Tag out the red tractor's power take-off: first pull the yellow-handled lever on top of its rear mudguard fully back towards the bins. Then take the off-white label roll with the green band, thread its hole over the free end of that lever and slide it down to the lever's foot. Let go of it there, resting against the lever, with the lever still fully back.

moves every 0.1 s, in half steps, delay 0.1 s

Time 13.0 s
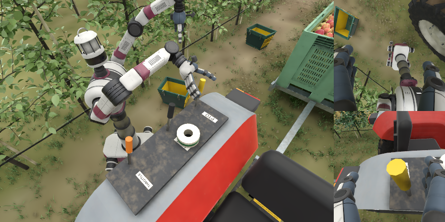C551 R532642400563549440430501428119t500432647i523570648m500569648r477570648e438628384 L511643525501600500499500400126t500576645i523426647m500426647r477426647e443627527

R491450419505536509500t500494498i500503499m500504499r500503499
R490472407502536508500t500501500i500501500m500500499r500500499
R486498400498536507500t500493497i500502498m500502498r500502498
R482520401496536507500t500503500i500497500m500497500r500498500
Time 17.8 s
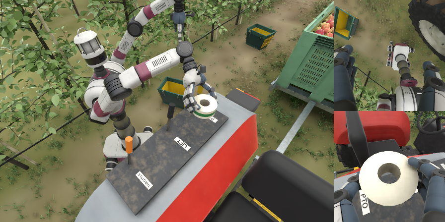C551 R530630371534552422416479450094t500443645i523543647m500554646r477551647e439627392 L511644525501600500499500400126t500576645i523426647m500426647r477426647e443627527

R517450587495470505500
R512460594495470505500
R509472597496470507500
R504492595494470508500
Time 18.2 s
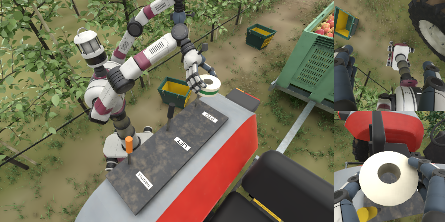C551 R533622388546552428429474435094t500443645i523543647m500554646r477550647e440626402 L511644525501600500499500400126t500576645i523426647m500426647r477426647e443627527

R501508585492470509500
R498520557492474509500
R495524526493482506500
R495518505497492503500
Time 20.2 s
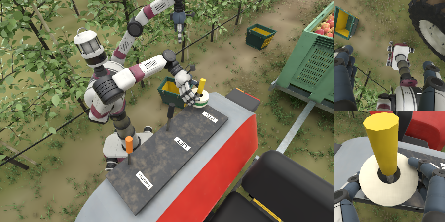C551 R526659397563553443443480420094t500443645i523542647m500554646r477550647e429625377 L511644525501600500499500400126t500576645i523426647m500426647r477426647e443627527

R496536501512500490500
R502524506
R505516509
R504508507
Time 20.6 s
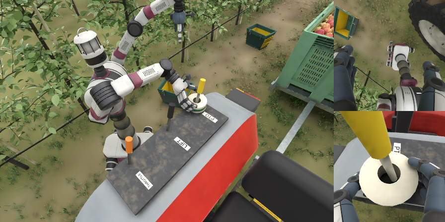C551 R526666397566553447442490419093t500443645i523543647m500555646r477551647e429626375 L511644525501600500499500400126t500576645i523426647m500426647r477426647e443627527

hold
hold
hold
Rt500510501i500496500m500491501r500492500
R504502505t500499500i500499500m500499500r500499500
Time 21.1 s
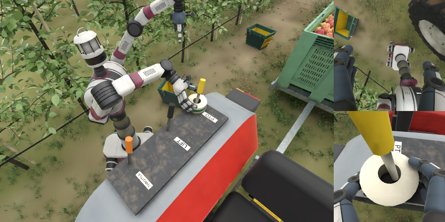C551 R526667397566553446442490419094t500444645i523543647m500555646r477551646e430626375 L511644525501600500499500400126t500576645i523426647m500426647r477426647e443627527

R504502507t500498500i500501500m500501500r500501500
R504500507t500497500i500503500m500502500r500502500
Rt500496500i500504500m500502500r500502500
R502500508t500493500i500512500m500506501r500506501
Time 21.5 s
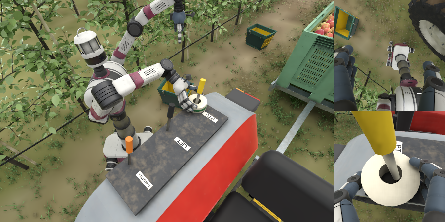C551 R526667398566553447442490419101t500441645i523546647m500560646r477556646e430626376 L511644525501600500499500400126t500576645i523426647m500426647r477426647e443627527

R488494516t500486500i500523500m500512501r500515501
R470488527i500526499m500515500r500520499
R451478539i500519499m500509500r500513499
R438472547
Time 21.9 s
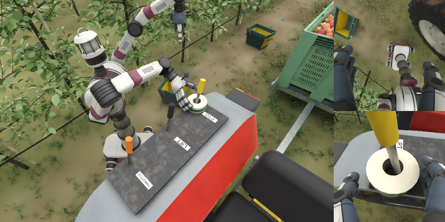C551 R519664405566553447443490419126t500428645i523573646m500575646r477575646e427623378 L511644525501600500499500400126t500576645i523426647m500426647r477426647e443627527

R431464555t500496499e477484513
R429460558t500496500r500499501e481488512
R436462552e491494507
R448468542e496494507
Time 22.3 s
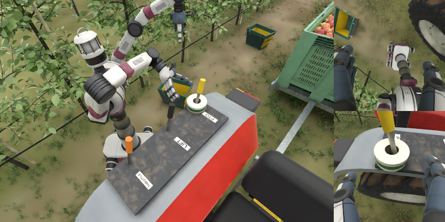C551 R506657415567552447443490419126t500424645i523574646m500574646r477574646e423621380 L511644525501600500499500400126t500576645i523426647m500426647r477426647e443627527

R469482523e497496505
hold
R500500500
hold
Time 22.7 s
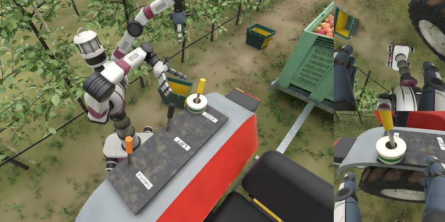C551 R502654418566553447442490419126t500424645i523574646m500574646r477574647e423620381 L511644525501600500499500400126t500576645i523426647m500426647r477426647e443627527

hold
hold
hold
R500500500
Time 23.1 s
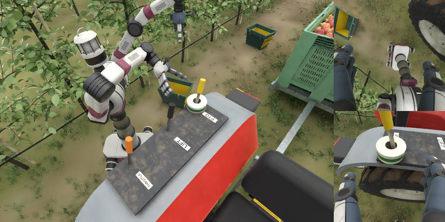C551 R502654418566553447442490419126t500424645i523574646m500574646r477574647e423620381 L511644525501600500499500400126t500576645i523426647m500426647r477426647e443627527

hold
hold
hold
hold
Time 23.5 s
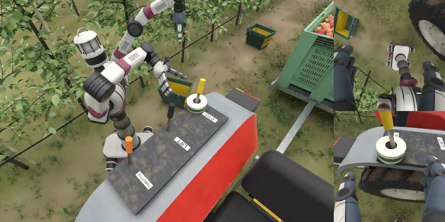C551 R502654418566553447442490419126t500424645i523574646m500574646r477574647e423620381 L511644525501600500499500400126t500576645i523426647m500426647r477426647e443627527

hold
hold
hold
hold
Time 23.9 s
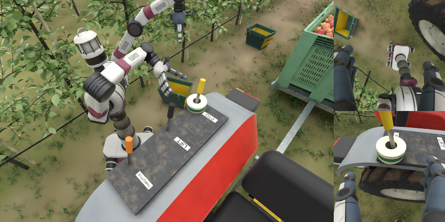C551 R502654418566553447442490419126t500424645i523574646m500574646r477574647e423620381 L511644525501600500499500400126t500576645i523426647m500426647r477426647e443627527

done
